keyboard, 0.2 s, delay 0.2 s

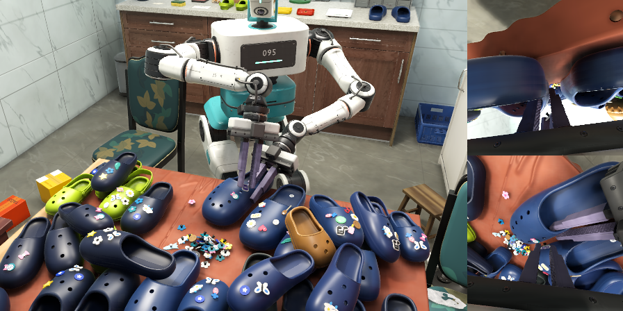R 33 636 904, -13 87 -48, 96 24 17, 19. L 43 695 925, -54 36 -76, 82 0 -58, 18. Camera 732, 0 52 85, 100 0 0

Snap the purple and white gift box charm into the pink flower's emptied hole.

R> a2 f5 w1 j1 x3
